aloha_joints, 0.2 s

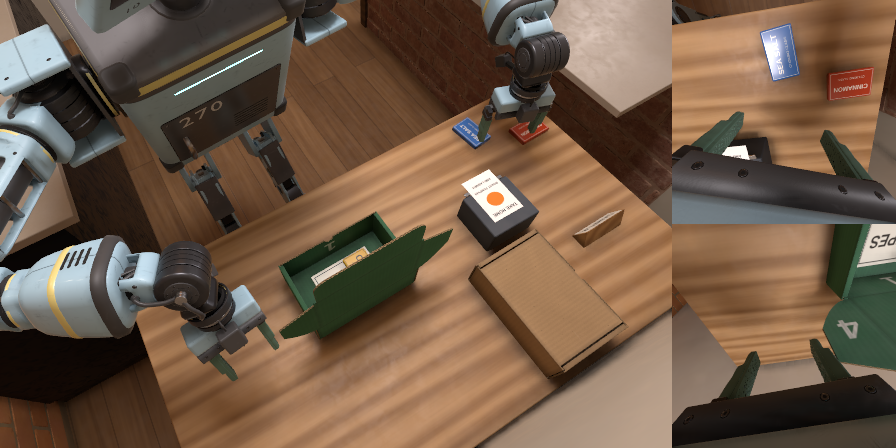R joints 119 48 -98 113 68 -74 68, 546 -211 956, 42 2 -91, -3 100 0, 70. L joints 123 80 -109 100 90 -80 -6, 437 502 896, -1 0 -100, 43 90 0, 107. Torso joints 425. Base. Camera 765 -144 1668, -42 23 -88, 57 82 -6
[2.153, 1.400, -1.905, 1.743, 1.569, -1.389, -0.108, 0.97, 2.085, 0.836, -1.714, 1.979, 1.192, -1.290, 1.183, 0.64, 0.425, 0.000, 0.000, 0.000]

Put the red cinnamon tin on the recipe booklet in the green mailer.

[2.126, 1.449, -1.871, 1.586, 1.588, -1.398, -0.139, 0.97, 2.085, 0.836, -1.714, 1.978, 1.192, -1.290, 1.183, 0.64, 0.425, 0.000, 0.000, 0.000]
